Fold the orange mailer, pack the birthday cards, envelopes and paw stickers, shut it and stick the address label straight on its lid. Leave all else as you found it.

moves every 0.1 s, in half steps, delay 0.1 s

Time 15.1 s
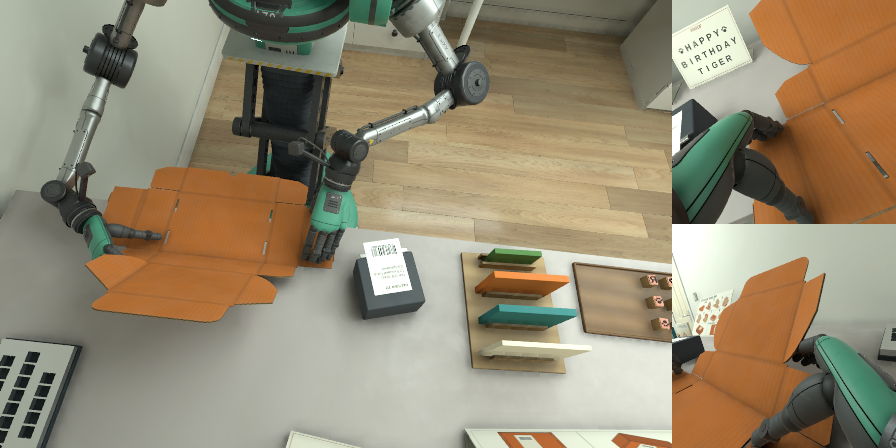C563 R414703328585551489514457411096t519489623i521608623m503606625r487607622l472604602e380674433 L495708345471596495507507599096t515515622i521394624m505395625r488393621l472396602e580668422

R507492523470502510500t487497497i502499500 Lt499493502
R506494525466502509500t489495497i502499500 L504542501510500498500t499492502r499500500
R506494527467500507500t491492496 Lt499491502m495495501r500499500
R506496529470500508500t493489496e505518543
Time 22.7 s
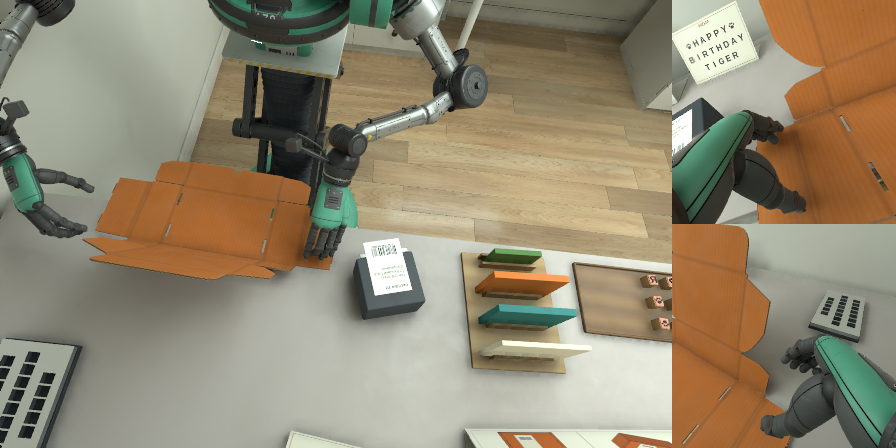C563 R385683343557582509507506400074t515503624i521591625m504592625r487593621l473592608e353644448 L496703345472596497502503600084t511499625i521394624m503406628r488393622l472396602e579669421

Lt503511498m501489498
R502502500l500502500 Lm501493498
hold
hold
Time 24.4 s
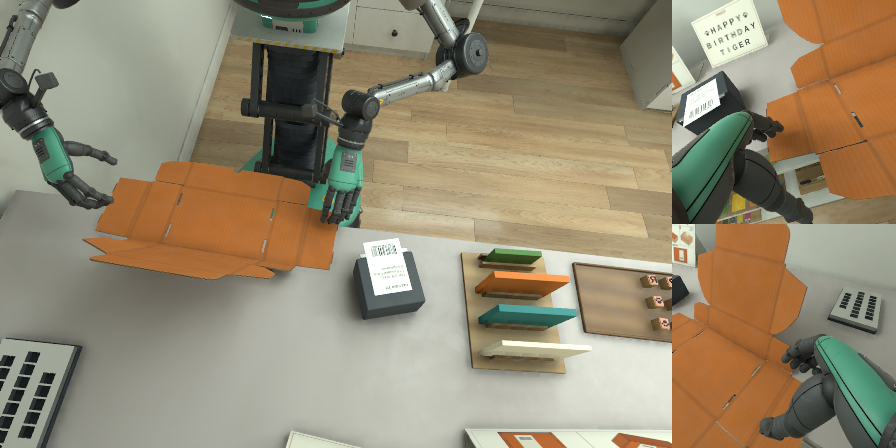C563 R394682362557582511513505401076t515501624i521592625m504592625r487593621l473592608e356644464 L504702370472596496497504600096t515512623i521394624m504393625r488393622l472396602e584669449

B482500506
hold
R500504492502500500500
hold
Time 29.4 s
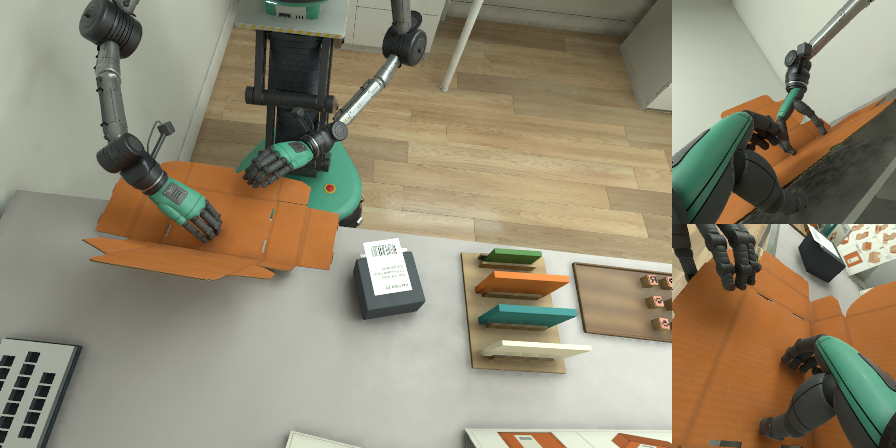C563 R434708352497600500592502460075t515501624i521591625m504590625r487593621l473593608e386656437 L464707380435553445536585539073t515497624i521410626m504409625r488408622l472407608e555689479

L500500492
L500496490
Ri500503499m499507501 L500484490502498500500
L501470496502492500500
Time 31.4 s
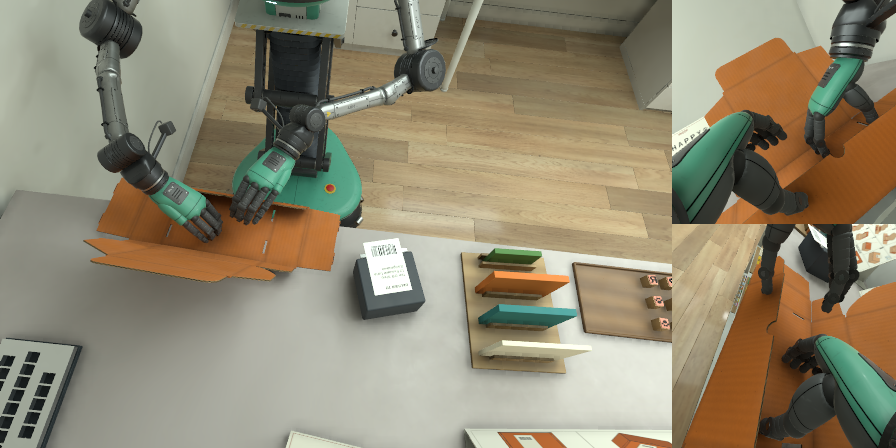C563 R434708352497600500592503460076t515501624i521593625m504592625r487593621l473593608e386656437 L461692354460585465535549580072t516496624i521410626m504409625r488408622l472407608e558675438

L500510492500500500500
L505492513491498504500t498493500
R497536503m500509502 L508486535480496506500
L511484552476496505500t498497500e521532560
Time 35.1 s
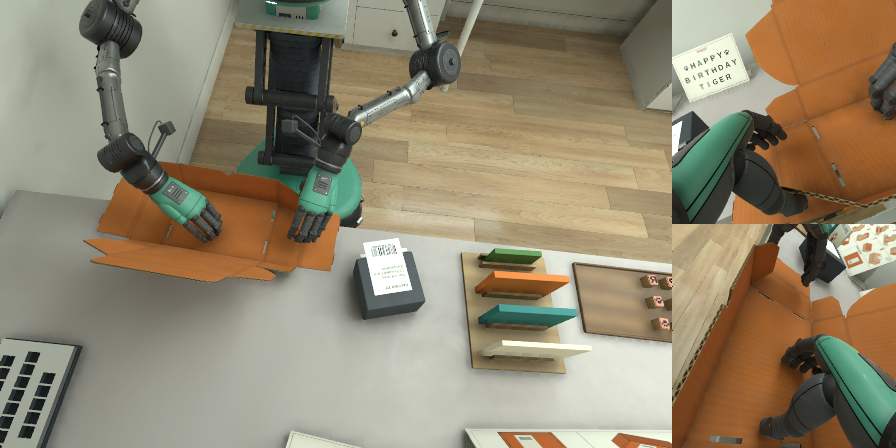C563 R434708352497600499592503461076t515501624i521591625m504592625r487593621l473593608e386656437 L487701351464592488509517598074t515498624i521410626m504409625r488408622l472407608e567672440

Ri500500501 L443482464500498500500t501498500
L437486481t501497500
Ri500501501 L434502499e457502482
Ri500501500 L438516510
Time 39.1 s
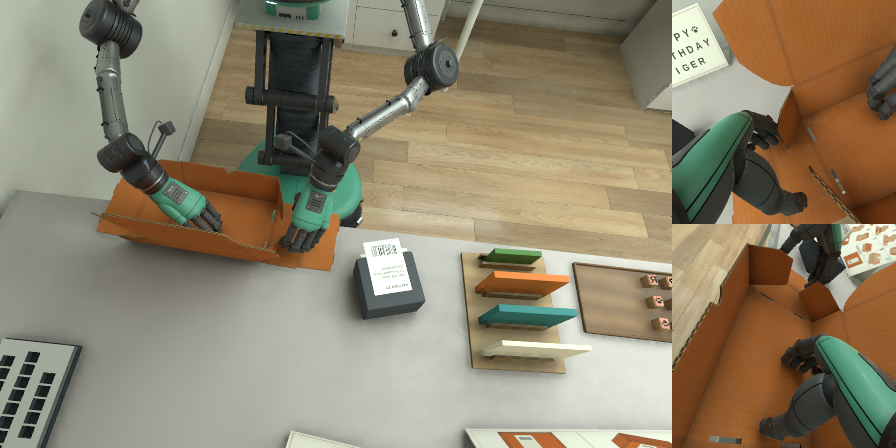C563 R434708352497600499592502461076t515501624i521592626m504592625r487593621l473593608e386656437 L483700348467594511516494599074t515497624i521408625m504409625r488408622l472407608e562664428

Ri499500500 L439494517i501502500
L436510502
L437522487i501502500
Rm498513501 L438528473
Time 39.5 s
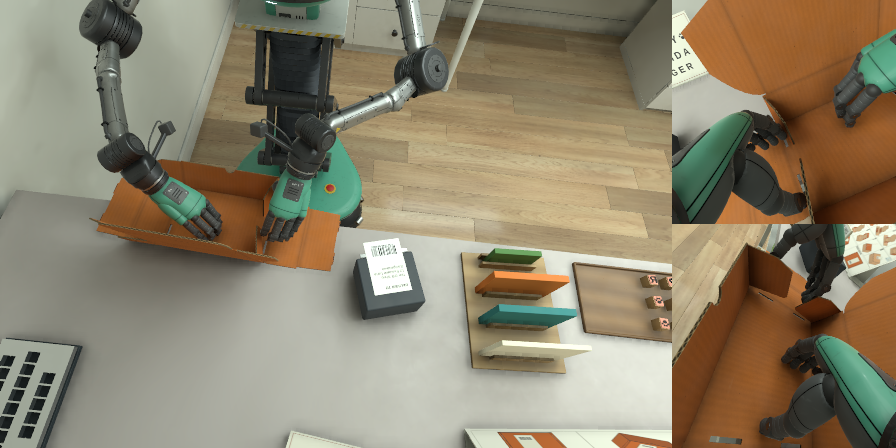C563 R434708352497600499592503461076t515501624i521592626m504592625r487593621l473593608e386656437 L472700352467594511517494598073t514497624i521410625m504409625r488408622l472407608e556666427

L468526478t502500501
Ri501500500 L518522502
L565516513i500499500
Rm498513502 L590508500t501501500
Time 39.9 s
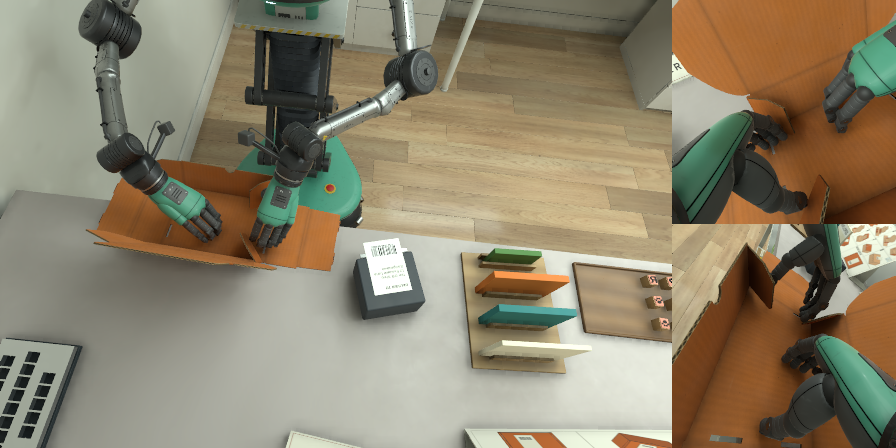C563 R434708352497600499592502461077t515501624i521593625m504593625r487593621l473593608e386656437 L469704351468594511517494598071t515496625i522411625m504409625r488408622l472407608e551667425

L581486488502500509500
L551456485505500524500t500501500e552484514
L521426490506500526500
L509412498505500515500
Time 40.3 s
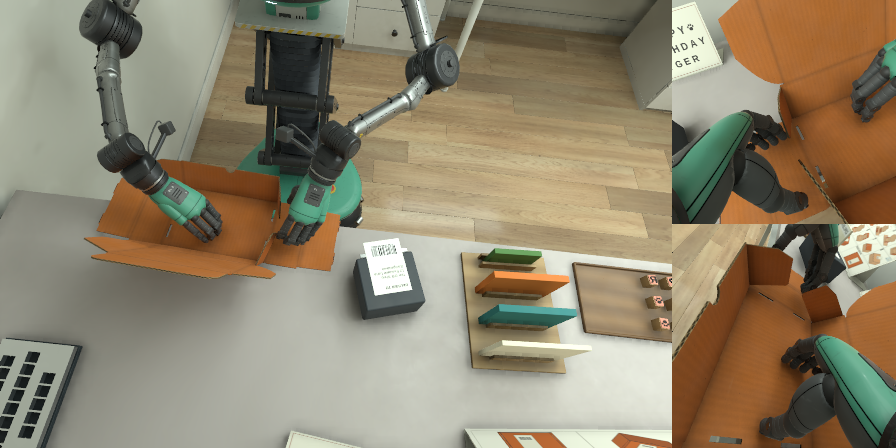C563 R434708352497600499592502461076t515501624i521592625m504592625r487593621l473593608e386656437 L482698350458590512517494598073t516497625i521410625m504409625r488408622l472407608e563666430

L501428502
L500464500
L499494496
hold
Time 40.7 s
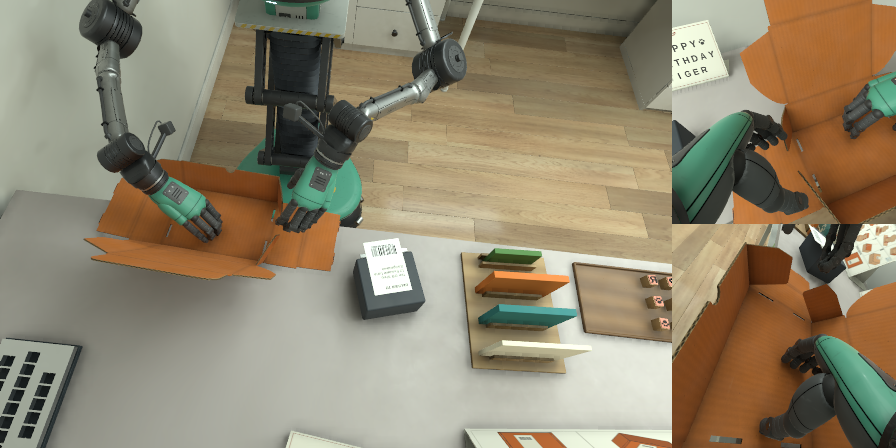C563 R434708352497600499592502461076t515501624i521592625m504592625r487593621l473593608e386656437 L483685351455588513517494598073t516498625i521410625m504409625r488408622l472407608e566663429

hold
L472508514494502490500t499506500i500493500m500493500r500494500l500495498
L443512534488506479500t500512499i499490501m500488500r500488500l500491496
Rm499514501 L424514546486508472500t500513498i500486499m500486500l500490495
L424516544486506472500r500492499l500493496
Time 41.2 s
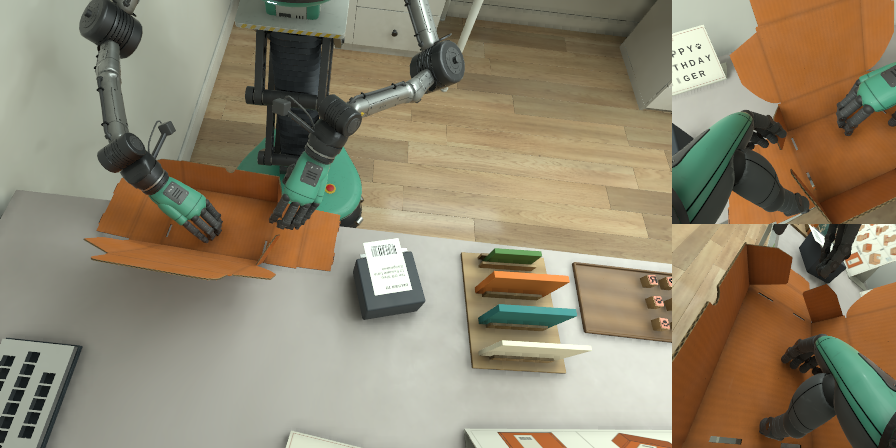C563 R434708352497600499592503461076t515501624i521592625m504592625r487593621l473593608e386656437 L478686355461591511519497598086t515504625i521403626m504403626r488402622l472402606e564663428

L431524540487506475500r500495499
L443534532488506479500r500497500
L461550520493504486500
Ri500499500 L474562506496502491500
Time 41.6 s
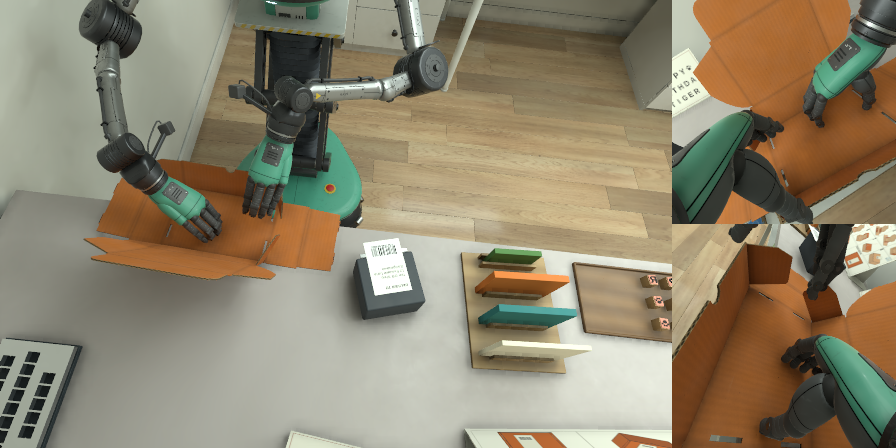C563 R434708352497600499592502461077t515501624i521593625m504593625r487593621l473593608e386656437 L466689363477597504522502597096t515512623i521395624m504394625r488394621l472397603e555665426

L485540484503502495500
L492510465507502497500
L495492460509502498500e481478475
L495496468511502498500
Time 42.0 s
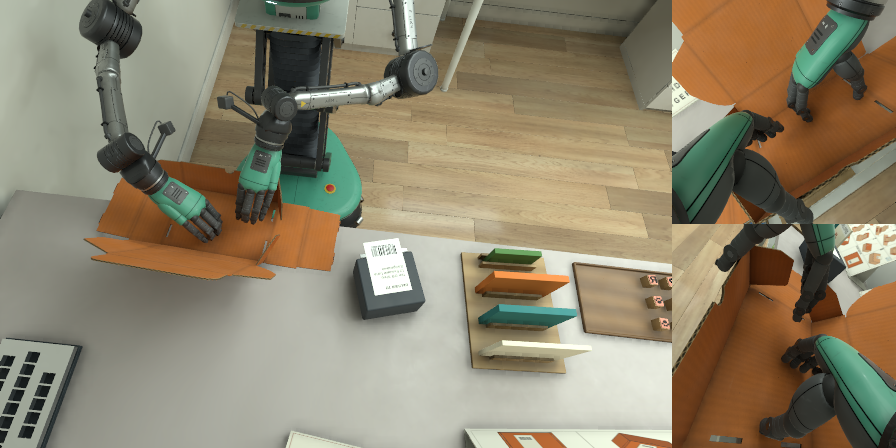C563 R434708352497600499592503461077t515501624i521593625m504593625r487593621l473593608e386656437 L461697363483598503525501597096t515513623i521395624m504394625r488393622l472398603e550666425

Rm498513502 L496498472511502498500
L496500474511502498500
L498506481517502496500
L496514489524504493500
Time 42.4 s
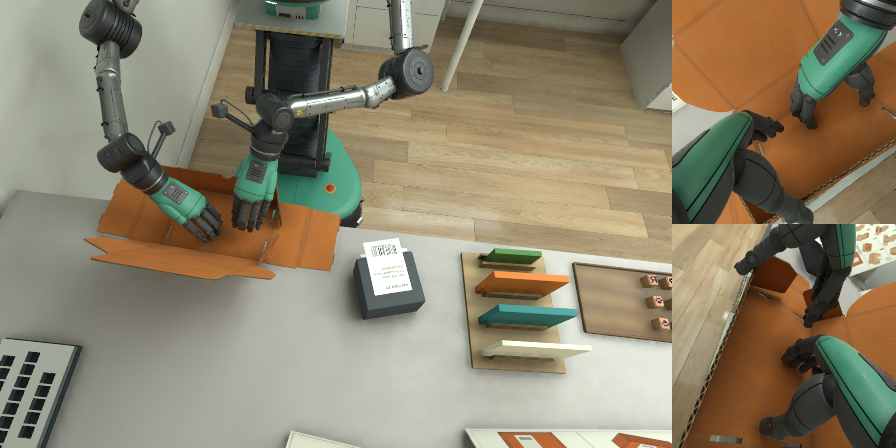C563 R434708352497600499592502461077t515501624i521593625m504593625r487593621l473593608e386656437 L460696358485598510526494596096t515513623i521395624m504394625r488393622l472397603e546663421

Ri500499500 L497516493528504492500t499498501
L497518493530504493500
L501518496538506488500
R500532502 L504522499541508483500
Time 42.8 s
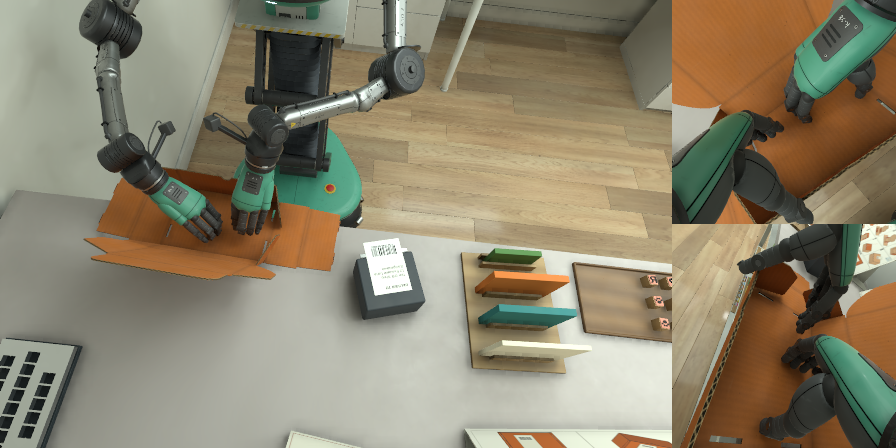C563 R434708352497600499592503461076t515501624i521592625m504592625r487593621l473593608e386656437 L459698358489596526528478594096t515514623i521395624m504394625r488393622l472397603e539660418

R502506500 L502524499530504486500t500497501
R504476499m499513502 L501526496
R502448499 L502526499
R492424500503502503500m501497499 Lt499497501
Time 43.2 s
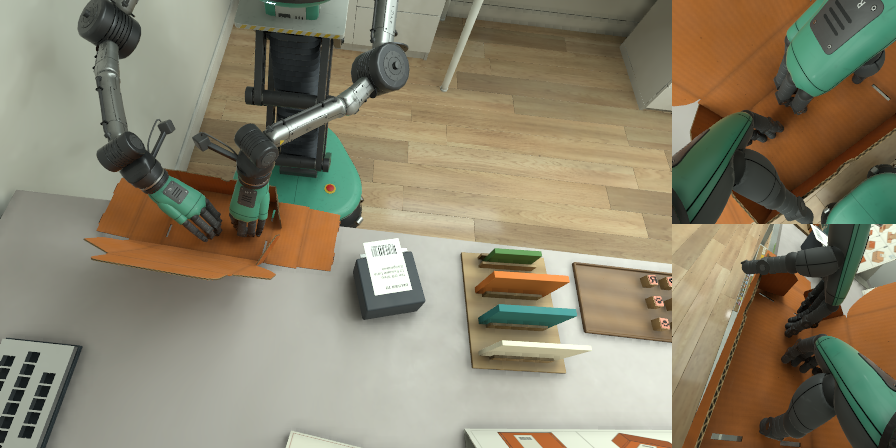C563 R434706352495600501592505461081t515501624i521592625m503603627r487593621l473593608e386655437 L460701359499589546528456585096t515513623i521395624m504397625r488395622l472397603e531655415

R481428504502504500500i500501500m501489499 Lm500494500r499496499
R476438505502508499500m501489499
R475458509503516495500m501493499 Lm499493500r499496499
R474474513502522490500 Lr499495499
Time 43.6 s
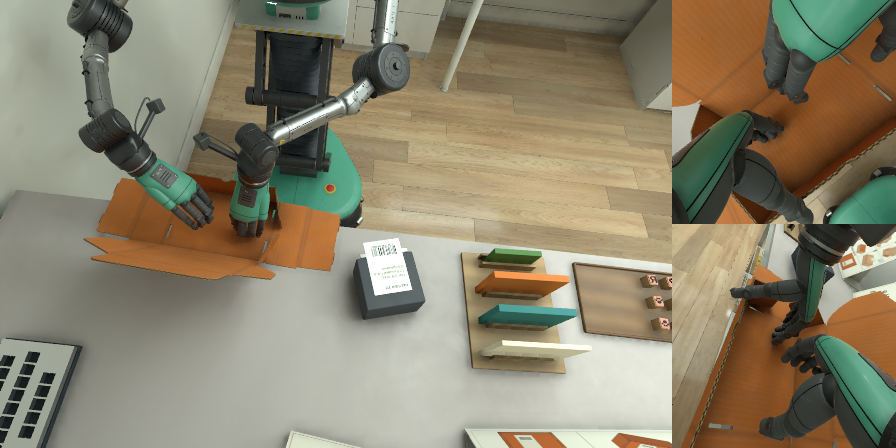C563 R431692353494600502591506458078t515501624i521592625m504595626r487593621l473593608e382650437 L460701359499590545528458586096t515513623i521395624m504397625r488396622l472397603e531655415

R474490516501528486500 Lm500492500
R471498518501532486500 Lm500491500r499494498
R471502520502536484500 Lt500496501
R471504520502536484500e457500554 Lm500490499
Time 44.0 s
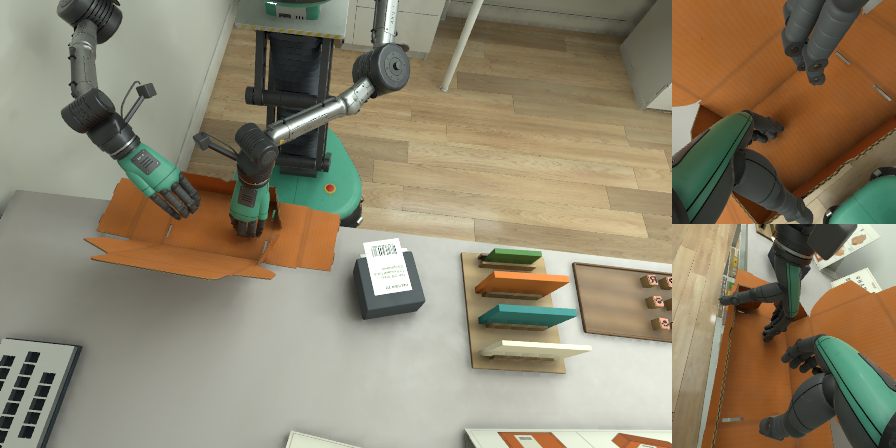C563 R426688357503600503581500442076t515501624i521592625m504592625r487593621l473593608e375651444 L460701359499590545528458586096t515513623i521395624m504397625r488395622l472397603e531655415

R471504520502534484500 Lt500496501m500489499r499496499
R471504520502534484500 Lr499496499
R471504520502534484500 Lm500488499
R471504520501536486500 Lm500487499
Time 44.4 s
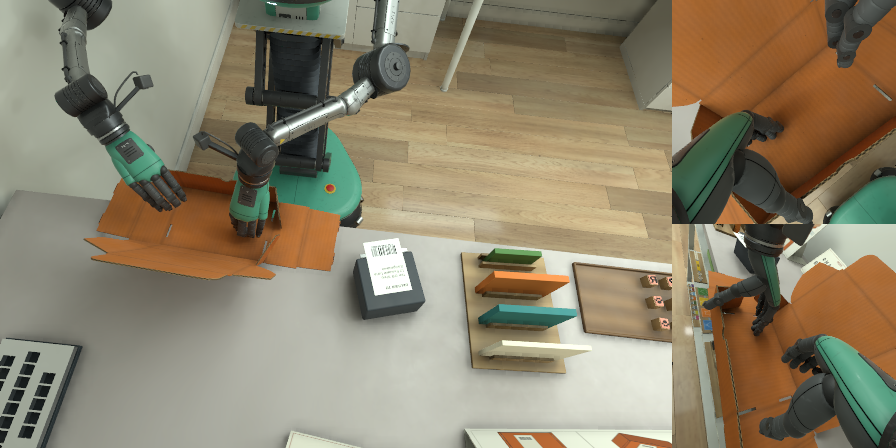C563 R421688362515599502564492424076t515501624i521592625m504592625r487593621l473593608e367651455 L460701359499590544528458586096t515511623i521395624m504397625r488393621l472397603e531655415

R471504518501536486500
R471504520502534484500 Lm500486498
R471504520502534484500
R471504520502534484500 Lm500485498r499498499
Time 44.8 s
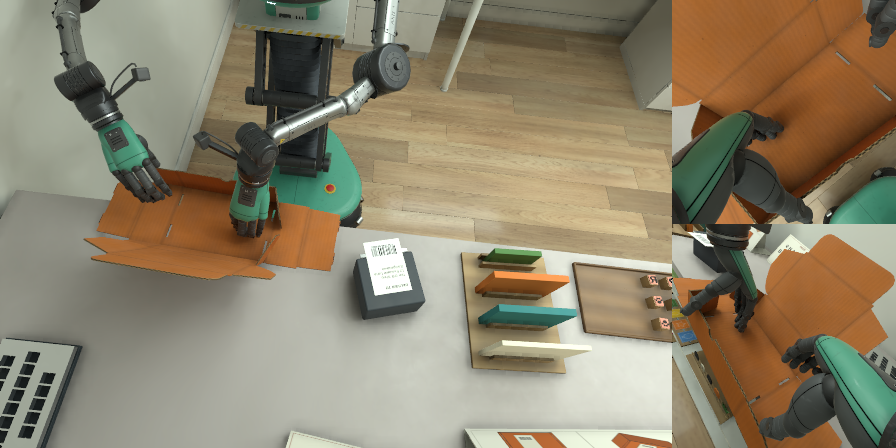C563 R415688366525597497541486410076t515501624i521592625m504592625r487593621l473593608e360649466 L460701359499590544528458586096t515511623i521395624m504397626r487392621l472397603e531655415

R471504520502534484500 Lt499497500m500484497
R473504520502534484500 Lr499499500
R473504520501534486500 Lm500483497
R473504520501534486500 Lt500498500r500500501
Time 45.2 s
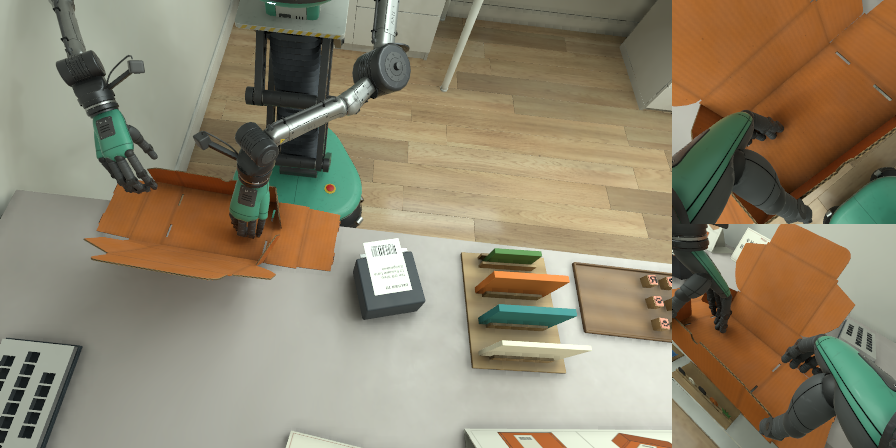C563 R410688371534594490516484403076t515501624i521592625m504592625r487593621l473593608e355643477 L460701359499590544528458586096t515510623i521395624m504397626r487391621l472397603e531655415

R473504520502534484500 Lm500482497r500501501
R475504519502532484500 Lm499481496
R486504509502522490500 Lr500502500
Lm499481496r501503500
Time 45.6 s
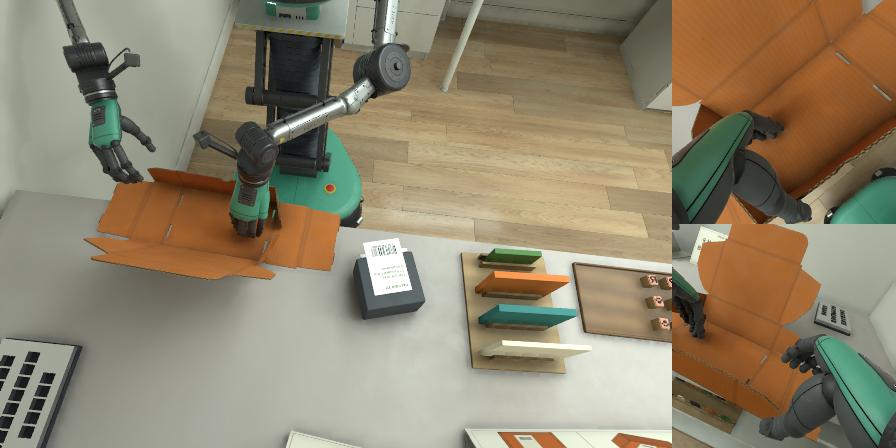C563 R404688376540590481491483402076t515501624i521592625m504592625r487593621l473593608e352634484 L460701359499590544528458587096t515508623i521395624m504396626r487391621l472397603e531655415

Lm500480495r501503501
R499502496
Lt500499500m500479495
Lm499478495
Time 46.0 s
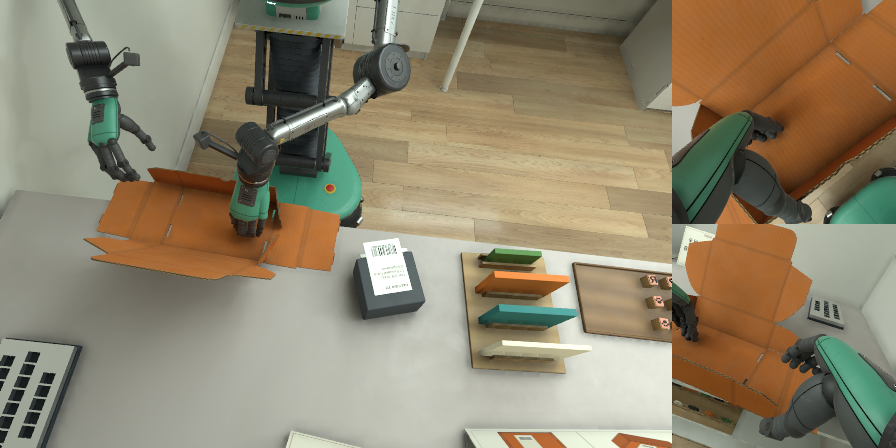C563 R404688376540589480487484402076t515501624i521592625m504592625r487593621l473593608e352633485 L460701359499590544528458586096t515509623i521395624m504396625r488393622l472397603e531655415

hold
Lm499478495
R499504494 Lm499477495
hold
R499504494 Lm500476494
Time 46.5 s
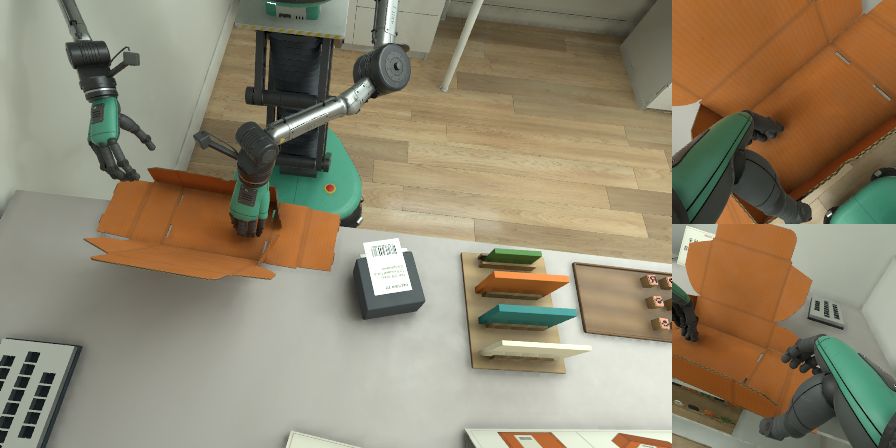C563 R404688376540589480487484402076t515501624i521592625m504592625r487593621l473593608e352633485 L460701359499590544528458586096t515508623i521395624m504396625r488393622l472397603e531655415

hold
L504524499m500476494
Lt500499501
Lm500475494
Lm499475493
hold
Lt501498500m499475493
Lt501499500
hold
Lm499474492
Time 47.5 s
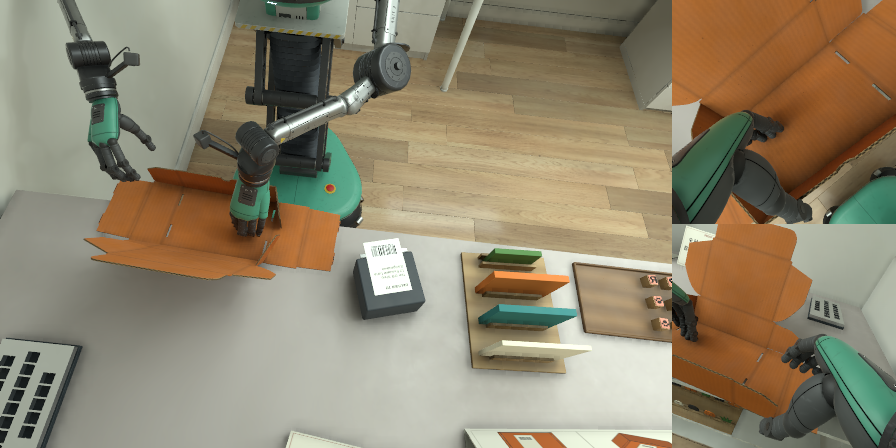C563 R404689376540589480487484402076t515501624i521592625m504592625r487593621l473593608e352633485 L460701359499590544528458586096t516509623i521395624m504395625r488393622l472397603e531655415

Lt500499500
hold
hold
hold
hold
hold
Lt499499500
Lm500474492
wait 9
Lm499474492
R498518491500502502500t500502500i500498500r500498500l499500500
R497544485501508506500t500508501i500495501m500498500
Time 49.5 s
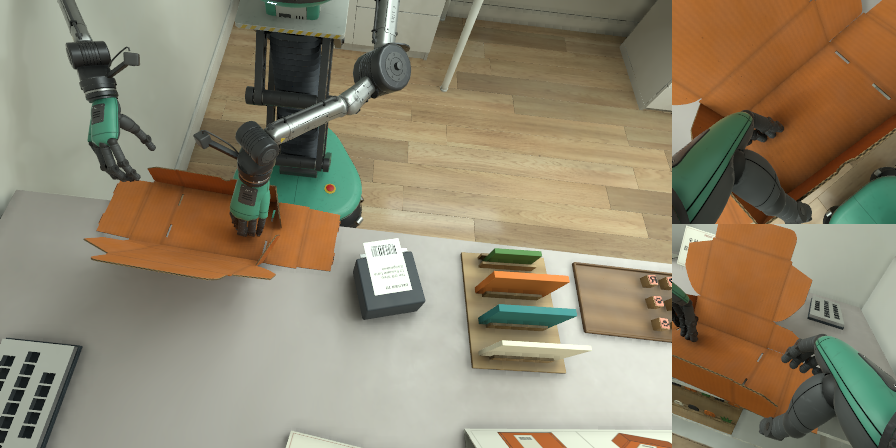C563 R404689376540589480487484402076t515501624i521592625m504592625r487593621l473593608e352633485 L460701359499590544528458586096t515509623i521395624m504395625r488393622l472397603e531655415

R496566481502512511500t500502500i500498500m500499500
R497572479502512511500m500499500 Lt500499501
R497558470502510509500
R499532452i500501500l500502499
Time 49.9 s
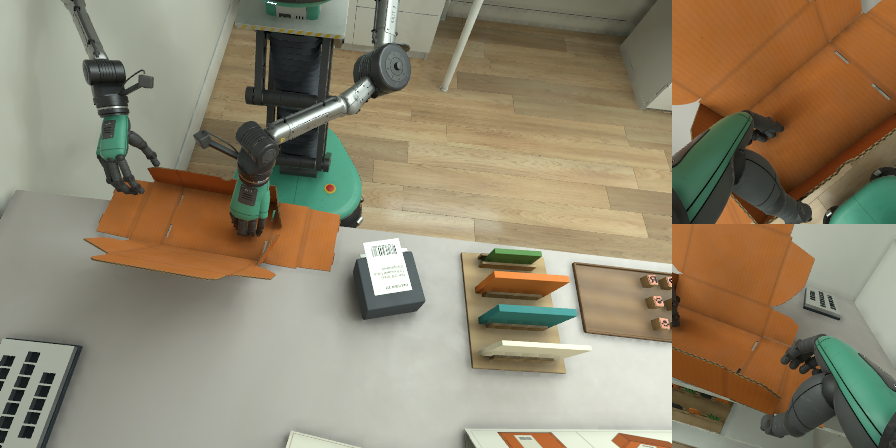C563 R403701374533592478481484403072t515504625i521590625m504591625r488591621l472591609e355643483 L460701360499590544528458586096t515509623i521395624m504395625r488393622l472397603e531655415

R500508438t500499500 Lr500500499
R505498435500500502500
R514492440
R526484440 Lt500499500m500478494r500499500
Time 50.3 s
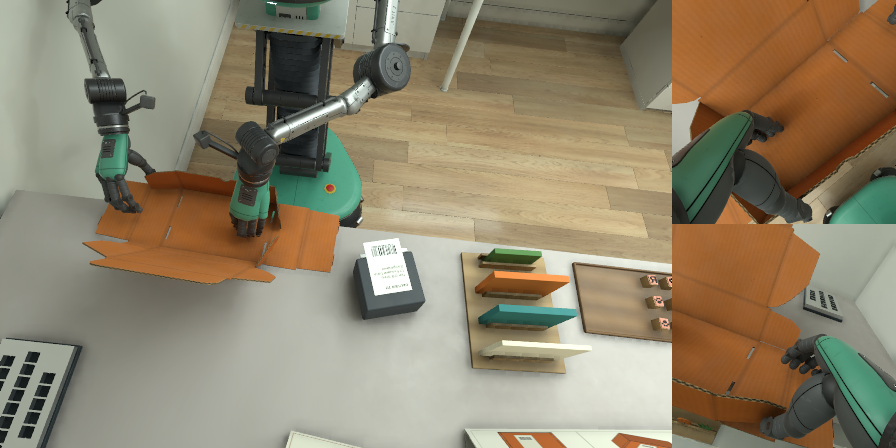C563 R403703364531592478480484403074t515502624i521591625m504591625r488591621l473590609e360653476 L460701359499590544528458586096t516509623i521395624m504392624r488394621l472397603e531655415

R539480445 Lt500501500
R551480456t501502500 Lt500502499m500481495
R558492472t502502500e529520466 Lm500482496
R563510486e526522475 Lt500499500m500483497
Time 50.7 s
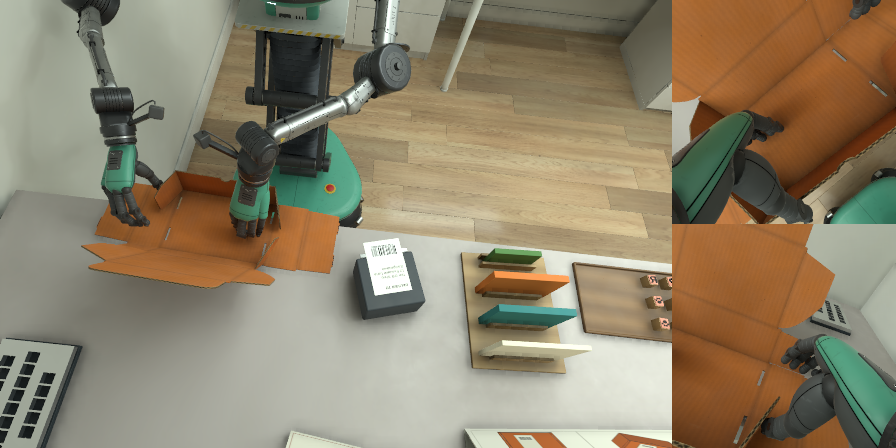C563 R412698354531592478480483403074t513502624i521591625m504591625r488591621l473589609e366658466 L460701359498590544528459587096t516510623i521395624m504390623r488393621l472397603e532655415

R563522502t503502500 Lt500497501
R562528516 Lm499484497
R530524511t503500500
R480522489 Lt499497501m500485497
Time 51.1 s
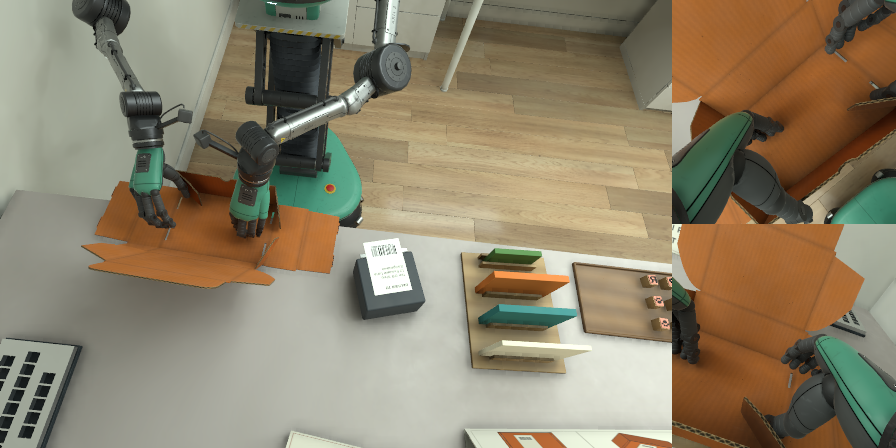C563 R423701355531592477480483403071t515505624i521591625m504591625r488591621l473589609e371663463 L460701359498590543528459587096t516510623i521395624m504391625r488393621l472397603e532655415

R433514478t501498500 Lt499498500
R410508489 Lm499486498
R418486501500500492500t499498500 Lm499486498
R446454504497500477500 Lt499497501m499486498
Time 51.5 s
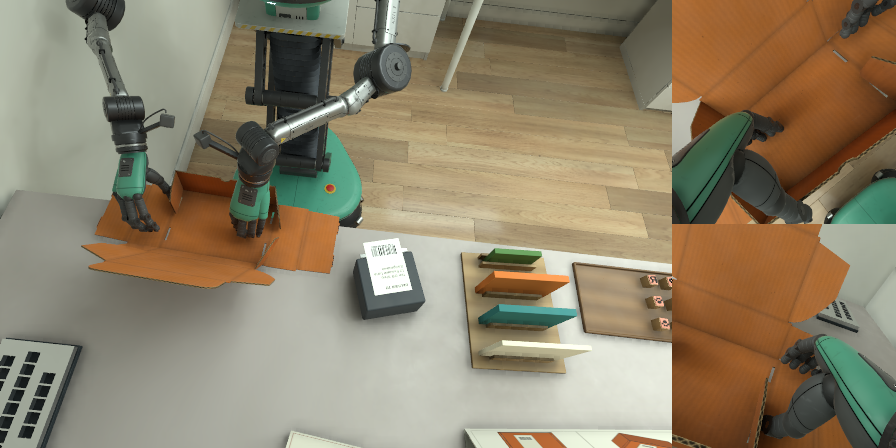C563 R414704354531592477480483403072t517504624i521591625m504591625r488591621l473589609e368661465 L460701359498590543528459587096t516510623i521395624m504391625r488393621l472397603e532655415

R475424511496500472500t499500500 Lm500486497
R496410526t499500500 Lm500487497
R490434524504498491500
R463480502513492489500 Lt500498500m500488497
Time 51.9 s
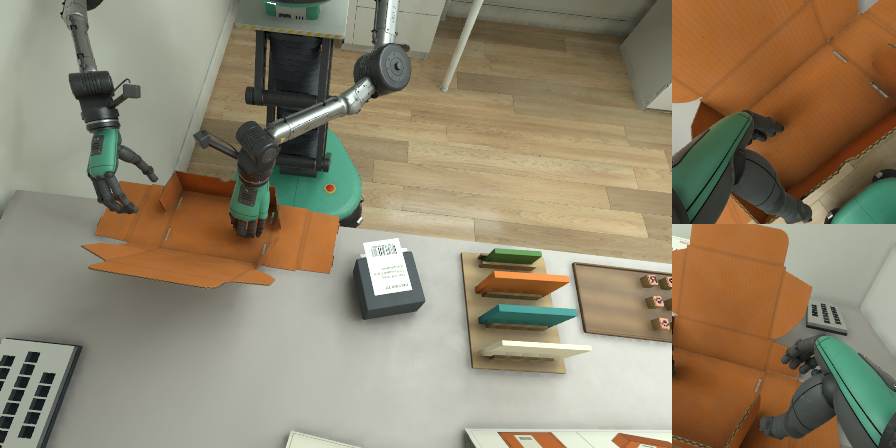C563 R408688358543587475478484404073t516503624i521591625m504591625r488591621l473589609e361652471 L460701359498590543528459587096t515509623i521395624m504391625r488393621l472397603e532655415

R435518481519488482500 Lt500499500
R425530470519488480500 Lm499490498
R437530463515490487500
R459528445509494498500 Lm499490499
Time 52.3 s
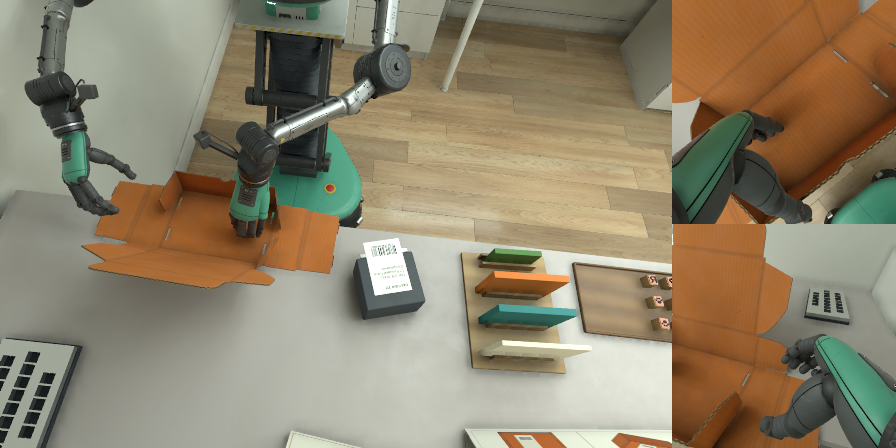C563 R396690356555583489484498401073t515503624i521591625m504591625r488591621l473589609e360649470 L460701359498590543528459587096t515509623i521395624m504392625r488393621l472397603e532655415

R473528432504498509500
R476530425501502513500
R489532440505500515500
R516538467508498520500 Lt500498501m499491499
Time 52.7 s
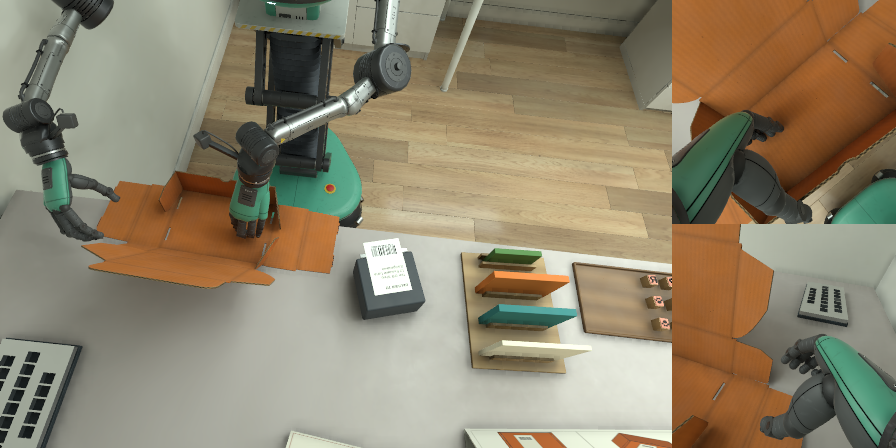C563 R390695344551585493486500401073t515503624i521591625m504591625r488591621l473589609e367653457 L460701359498590543528459587096t515510623i521395624m504392625r488393621l472397603e532655415

R536540488511498525500
R542542497513498525500
R537534511510498519500 Lt500498500
R529520533e482496523 Lm499492500
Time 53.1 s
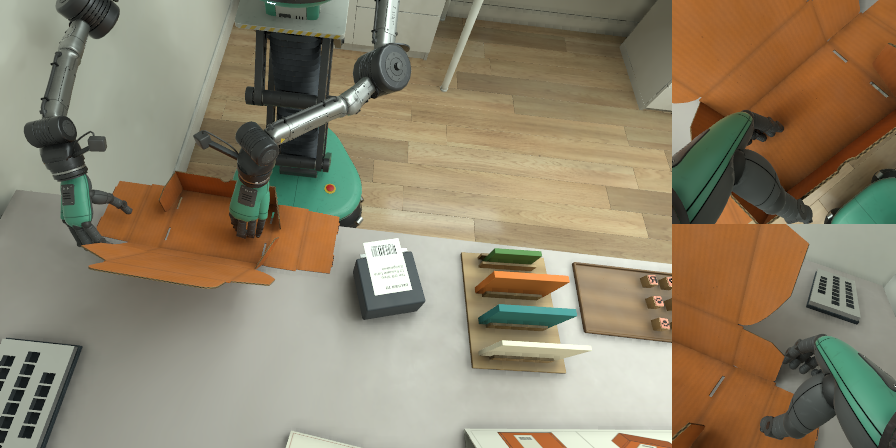C563 R396703342537593500487506401073t515503624i521591625m504591625r488591621l473589609e372654450 L460701359498590543528459587096t515510623i521395624m504392625r488393621l472397603e531655415

R524506557
R525498571 Lt500498501
R534492567
R545484554
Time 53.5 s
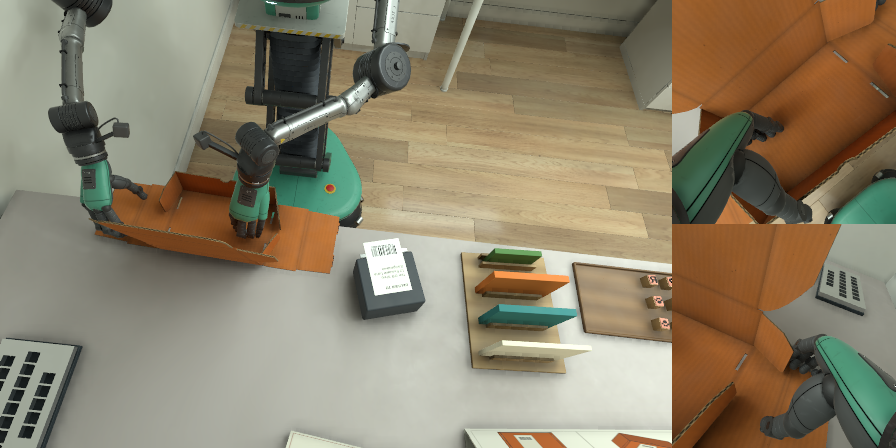C563 R400704352535594501487506401073t515503624i521591625m504591625r488591621l473589609e366652458 L460701358498590543528459587096t516510623i521395624m504393625r488393621l472397603e531655415

R555480535i500498500 Lt500498500m500492500
R561482518
R564494500i500498500
R563508486 Lm499493499
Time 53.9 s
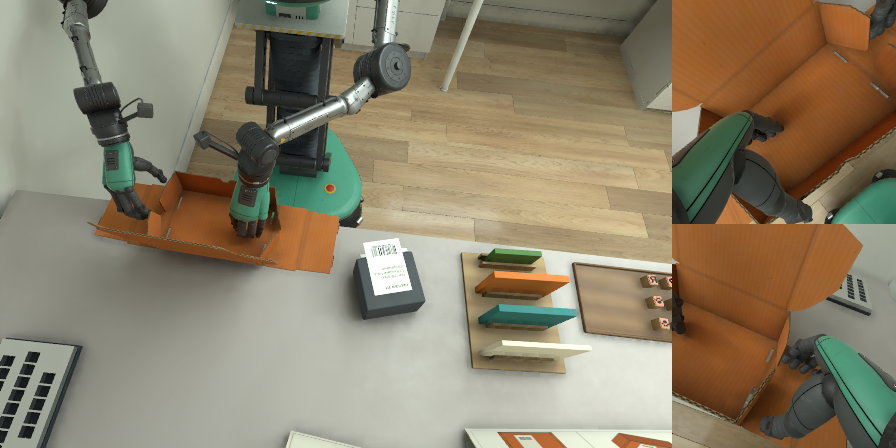C563 R412700361535594501487506401073t515503624i521591625m504591625r488591621l473589609e363651463 L460701358498590543528459587096t516509623i521395624m504393625r488393621l472397603e531655415

R558520470
R553526457 Lt499498501
R531526470t507501501
R488522507t506499501
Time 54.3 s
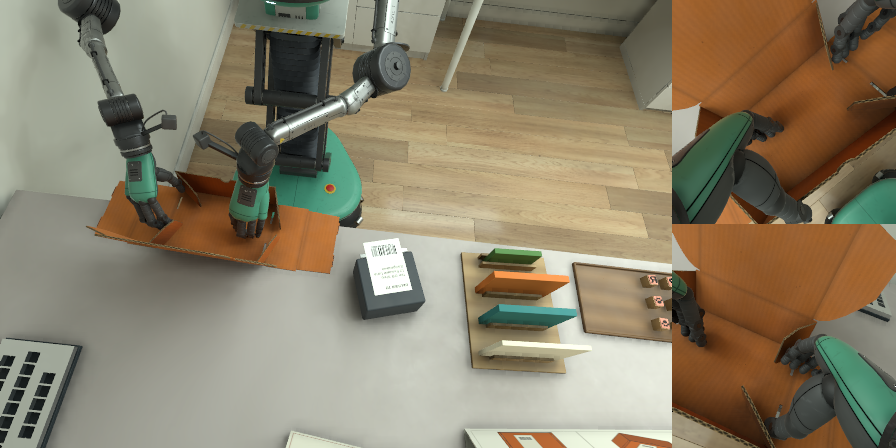C563 R423703356535594501488506401072t512504624i521589625m504591625r488591621l473590609e370656457 L460701359498590543528459587096t515510623i521395624m504393625r488393621l472397603e531655415

R443516532500500500500 Lt500498500m500493500
R415508530t503498500
R421486514500500492500i500501500e461464536
R448452502497500477500t499499499 Lm499494501
